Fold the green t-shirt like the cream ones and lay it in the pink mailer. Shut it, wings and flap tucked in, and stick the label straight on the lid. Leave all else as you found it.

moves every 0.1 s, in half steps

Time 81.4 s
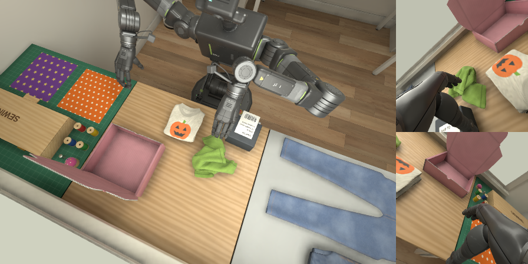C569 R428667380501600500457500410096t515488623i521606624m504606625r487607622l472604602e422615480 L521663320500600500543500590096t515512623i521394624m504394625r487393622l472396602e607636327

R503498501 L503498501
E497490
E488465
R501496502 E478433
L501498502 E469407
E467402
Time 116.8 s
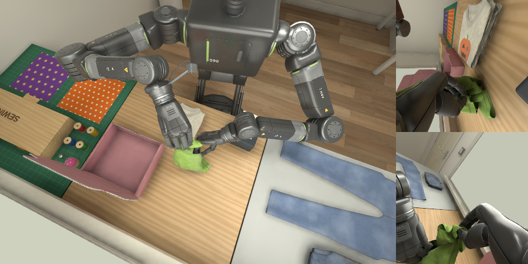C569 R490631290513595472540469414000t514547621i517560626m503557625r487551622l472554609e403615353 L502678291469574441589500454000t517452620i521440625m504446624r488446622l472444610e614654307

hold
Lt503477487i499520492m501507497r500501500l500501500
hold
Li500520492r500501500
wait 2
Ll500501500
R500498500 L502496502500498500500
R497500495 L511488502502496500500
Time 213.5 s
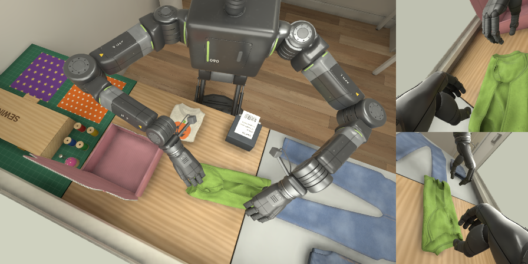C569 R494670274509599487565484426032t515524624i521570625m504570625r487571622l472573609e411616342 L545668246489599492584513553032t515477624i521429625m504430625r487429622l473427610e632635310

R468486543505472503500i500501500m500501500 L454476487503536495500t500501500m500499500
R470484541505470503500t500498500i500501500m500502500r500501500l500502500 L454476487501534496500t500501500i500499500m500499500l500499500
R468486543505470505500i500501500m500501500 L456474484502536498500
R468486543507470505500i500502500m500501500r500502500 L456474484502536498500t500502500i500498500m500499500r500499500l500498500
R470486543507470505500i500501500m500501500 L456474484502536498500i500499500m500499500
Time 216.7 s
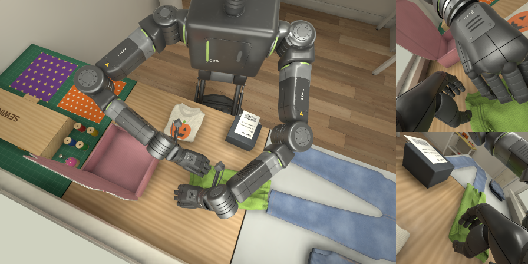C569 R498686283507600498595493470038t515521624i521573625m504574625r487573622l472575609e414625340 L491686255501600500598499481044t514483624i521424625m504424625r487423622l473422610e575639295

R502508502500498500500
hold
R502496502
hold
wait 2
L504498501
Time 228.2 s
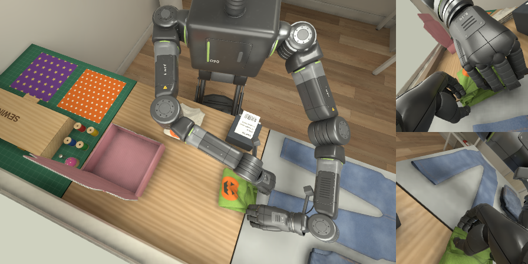C569 R558688267493600502595507471021t514528624i521564625m504564625r488565622l472566610e474631315 L553688238479598504596521481022t515472625i519435625m504435625r488436621l472435610e609644301

R514496497494500479500t501499500i500503500m500503500r500503500l500504500 L516496499496500480500t501500500m500498500r500497500l500495500
R516496499494500479500t500493500i500508500m500508500r500508500l500508500 L514496499496500478500t500506500i500489500m500493500r500492500l500491500
R514496499494500481500t500494500i500507500m500507500r500507500l500507500 L514494499496500480500t500507500i501489500m500493500r500492500l500492500
R508496500496500489500 L508496500497500486500i501491500
Li501495500
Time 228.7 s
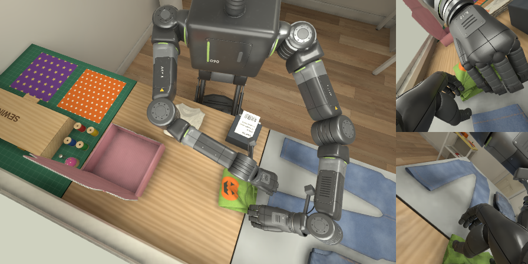C569 R561688266506600498595494471037t515521624i521573625m504573625r487574622l472576610e471636316 L557688237493600501598507481040t515479625i520422625m504427626r487426622l473424610e610641300

hold
R498498502 Li501501500
hold
Li501503501
Li500504501
R496498503 L496498503i500504501
Li500504500
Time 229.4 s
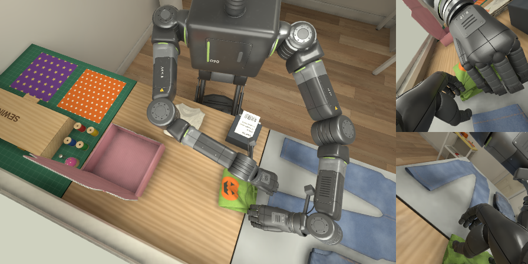C569 R562688266506600498595493471039t515520624i521574625m504574625r487574622l472577610e471636316 L557688237493600501598507480040t515480625i521424626m504426626r487425622l473423610e610641300

R497496505
R499496504
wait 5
Li499501500
hold
Li499501500
R500498502500500498500t500498500i500501500m500501500r500501500l500501500 L500496502t500501499i500499499m500499499r500499500l500499500
R512496500498500492500e508502500 L510492500498500492500t500501500m500499500
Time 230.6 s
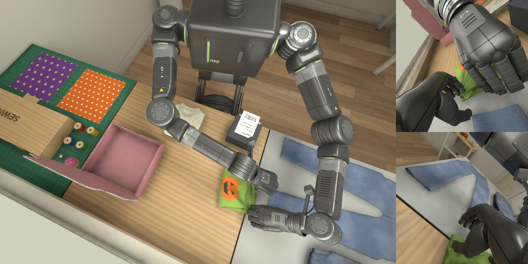C569 R561688266506600498595493471039t515520624i521574625m504574625r487574622l472577610e470636316 L556688237493600502598507480039t515480625i520427626m504426626r487425622l473423610e610641300

R522494496496500489500t500498500i500502500m500502500r500502500l500502500 L522488498497500486500t500502500i500497499m500498500r500498500l500498500
R529494494495500485500 L528486496494500483500
R527490494495500487500t500498500i500502500m500502500r500502500 L528486496497500484500t500502500i500498501m500498500r500498500l500498500
R518474496498500490500 L524472495498500492500e505476495
R508456498t500498500m500502500r500502500l500502499 L520458496500500500500t500502500i500499501m500498500
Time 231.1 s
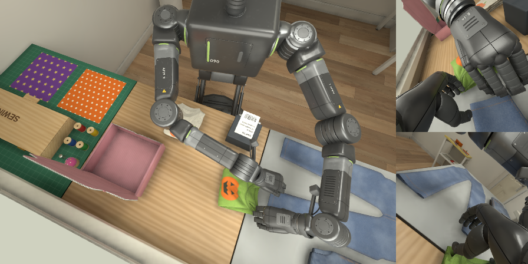C569 R568686264516599495594483471045t515517624i521577625m504577625r487577622l472579610e473637316 L563685236504600499598496480045t515483625i521423625m504423625r487423622l473421610e612637299

R502446500 L520452498501500506500r500499500
R496444501t500498500i500502500m500502500r500502500l500503500 L518450498502500508500
R471444500500500502500 L516454499502496508500
R443446499501500504500t501497500i500503500m500502500r500502500l501502500 L514456497502492508500
R424446499501500506500r500502500e443464499 L512460500502490508500
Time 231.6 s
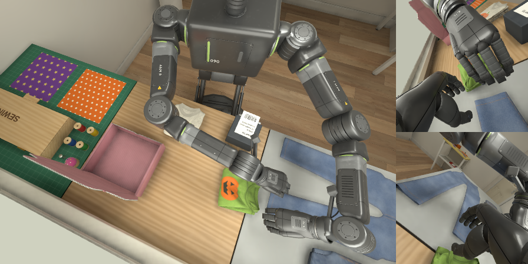C569 R565675264516599495594483471049t514515624i521579625m504579625r487579622l472582609e468631315 L567675235499600500598501482047t515484625i521423626m504422625r487422622l473420610e615633299

R423450501501500506500i500502500m500502500r500502500l500502500e441466502 L510462500502490508500
R416464501t500499500l500501500e436478507 L509472502
R409482502503500504500t500498500i500502500m500502500r500502500l500501500e431494512 L506482501501496504500
R400488500503500504500l500501500 L504486501499496504500
R402488500t500498500i500502500m500502500r500502500l500502500 L502488502
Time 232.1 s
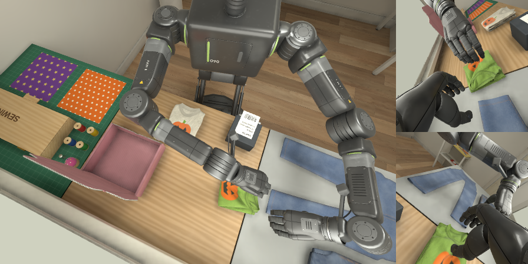C569 R542666263512599496595487471055t515512624i521582625m504582625r487582622l473584609e451626317 L569669234493600501599507488047t515484625i521423626m504422625r487422622l473420610e617631300

R402488500501500504500 L502488502500496502500
R411492502 L502490502500496502500
R444494503
R476496503
hold
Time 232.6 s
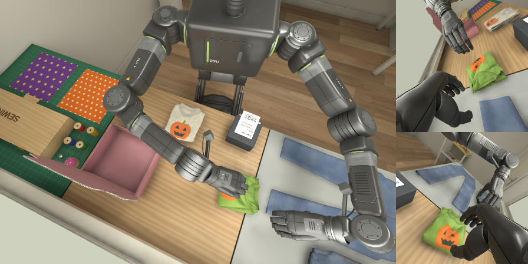C569 R526665263511599496595489471057t515511624i521583625m504583625r487583622l472586609e440627321 L570667234492600501599508491047t515484625i521423626m504422625r487422622l473420610e619631301

hold
R498502502t500501500i500499500m500499500r500499500l500499500
R496524501499498496500e499516504
R493550497498496490500m500499500l500498500e496536509
R493566497497496486500t500505500i500497501m500499500r500499500
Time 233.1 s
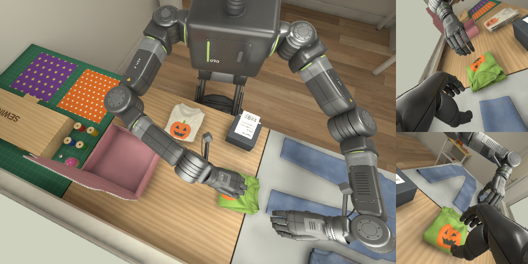C569 R525669263513599496595486472055t515512624i521582625m504582625r487582622l472584609e439630322 L570667234492600501599508491047t515484625i521423626m504422625r487422622l473420610e619631301

R491570498495496487500t500502500i500498500m500498500r500498500l500498500
R493568497495496487500t500504500i500498500 L498496502
R493566497495494487500t500499500
R498554498498496490500
R500540498
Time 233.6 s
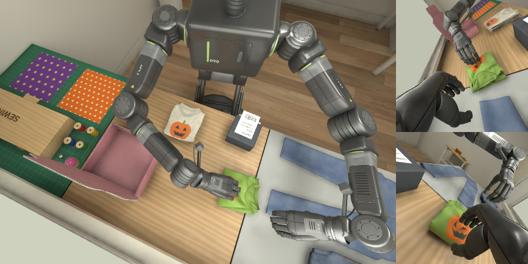C569 R524686262524597494594476476051t515514624i521580625m504580625r487581622l472582609e439644326 L570667234492600501599508491047t515484625i521423626m504422625r487422622l473420610e619631301

R502528500
R502526502t500502500i500498500m500497500r500497500l500498500
R502518502498500498500t500505500m500499500r500494500l500494500
R502506502497500496500t500502500m500498500r500498500l500498500
R502502502499500494500t500503500i500498500r500495500l500495500
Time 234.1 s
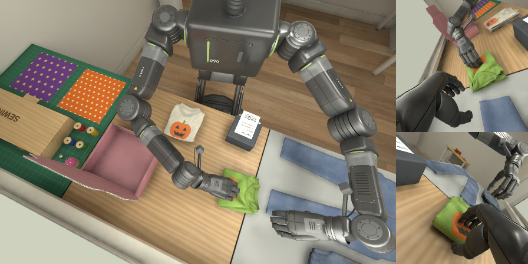C569 R525691261525597493594474476047t515516624i521578625m504579625r487576622l472578609e441647327 L570667234492600501599508491047t515484625i521423626m504422625r487422622l473420610e619631301

R502502502499500494500t501515497i500492499m500495499r500496500l500496500
R504502501498500492500t502529493i499485498m500491498
R504502501498500492500t503535488i499481495m500488497r500496500l500497500
R502498502498500492500t502526490i499484496m500489498r500495500l500495500
R500498502499500494500t501512496i500489498m500491499r500492500l500492500
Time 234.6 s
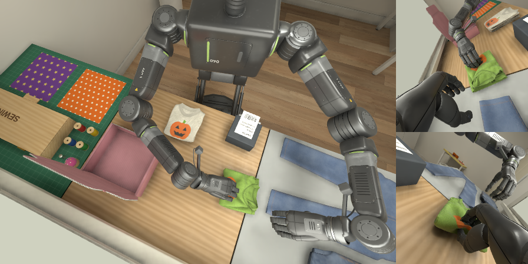C569 R526691261530595493592469477004t517546617i520562622m504568623r487571622l472574609e441650328 L570667234492600501599508491047t515484625i521423626m504422625r487422622l473420610e619631301

R500498502497500495500t500504500i500492499r500493500l500493500
R502498502499500494500i500491498m500496500r500494500l500494500
R502498502499500494500t500502500i500492498m500497500r500495500l500495500
R502498502499500494500t500501500r500496500l500496500
R502500502497500495500t500501500i500493498r500497500l500497500
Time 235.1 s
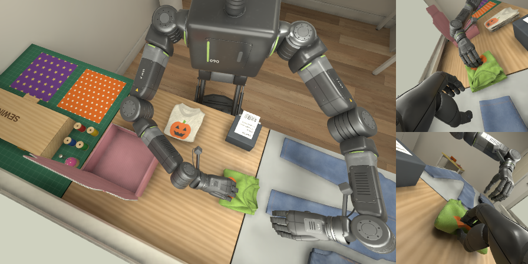C569 R527691261534594492591465477000t517546619i521561624m504561623r487562622l472563609e441652329 L570667234492600501599508491047t515484625i521423626m504422625r487422622l473420610e619631301

R500500502499500494500t500505499i500491498m500497500r500497500l500498500
R500500502498500492500t500509497i500489497m500496499
R500500502498500492500t501514494i499486495m500494498r500498500l500498500
R500500502496500493500t501517492i499484494m501493498r500498500l500498500
R500498502497500495500t501518491i499483493r500498500e500504502
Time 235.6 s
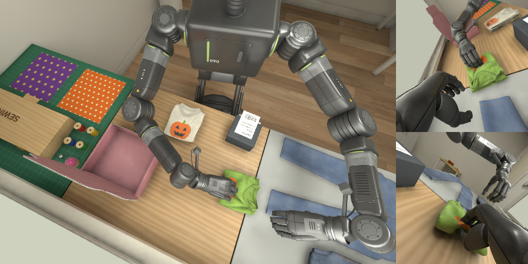C569 R528692260540591490588459478000t517546619i520561625m504559624r487558622l472560609e441655331 L570667234492600501599508491047t515484625i521423626m504422625r487422622l473420610e619631301

R500500502499500494500t502519490i500481493m501493497r500498500l501498500
R500500502499500494500t502520490m500492497
Rr500498500l500498500
Ri498480492m500492497
Rt501519491i498480493r500498500l500498500
Rt501518491
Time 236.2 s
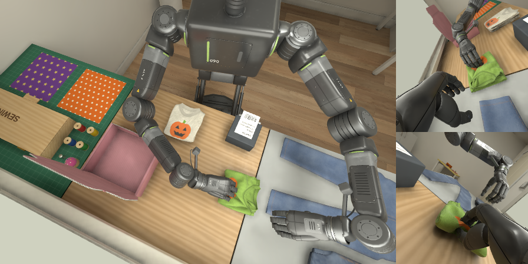C569 R528692260543590489587456478000t518547620i521562625m504557624r487555622l472557609e441656331 L570667234492600501599508491047t515484625i521423626m504422625r487422622l473420610e619631301

hold
Rt501521489i499478492m500491497r500498499l500499500
Rt501522488i498478491
Rt501523488i498477491l500499500
Rm501491496r500498500l500498500
Rt501524487
Rt501523487r500498500
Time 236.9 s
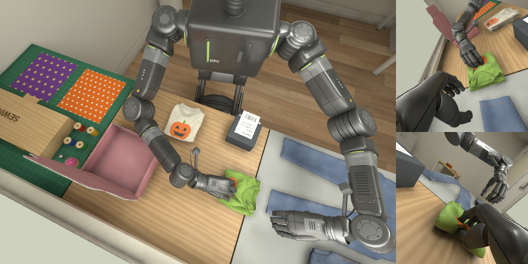C569 R528692260543590489587456478000t518548620i528558626m504555624r487552622l472554609e441656331 L570667234492600501599508491047t515484625i521423626m504422625r487422622l473420610e619631301

Rl500499500
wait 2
R496484503m501491496
R495470503
R493458504
R491458504r500499500
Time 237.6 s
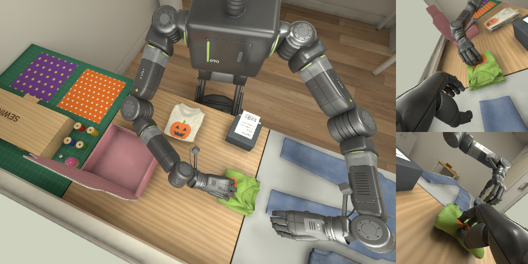C569 R528689260543590489587456478000t518549620i528557626m504555624r487551621l472553609e440654331 L570667234492600501599508491047t515484625i521423626m504422625r487422622l473420610e619631301

R491456504
R493462504
R495474503
hold
hold
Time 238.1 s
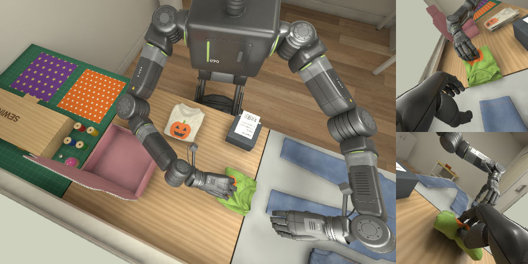C569 R526681261543590489587456478000t518549620i528557626m504555624r487550622l472553609e437651330 L570667234492600501599508491047t515484625i521423626m504422625r487422622l473420610e619631301

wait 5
R498498502500500502500
hold
R498496502500500500500
hold
hold
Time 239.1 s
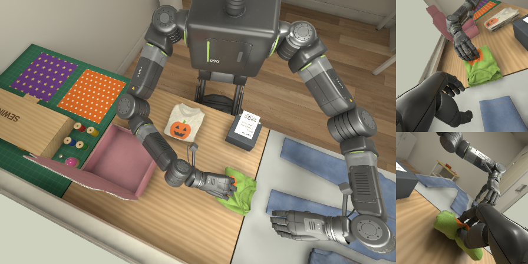C569 R526681261543590489587456478000t518549620i528557626m504555624r487550622l472553609e437651330 L570667234492600501599508491047t515484625i521423626m504422625r487422622l473420610e619631301

hold
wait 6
R493476504e491484498
R485454505500500498500e483476497
R478438504e477470499
R479440506499500496500
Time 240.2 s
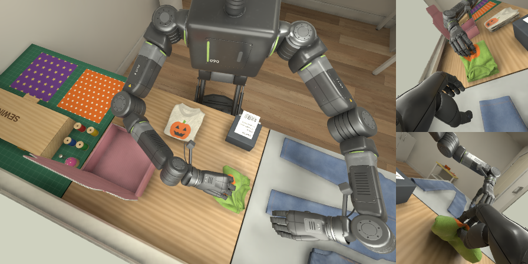C569 R524674261543589489587455478000t518549620i528557626m504555624r487550622l472553609e434647330 L570667234492600501599508491047t515484625i521423626m504422625r487422622l473420610e619631301

R473436508
R467434509500502498500
R461432510500502498500
R461434510500502498500
R451436512500504498500e464470515
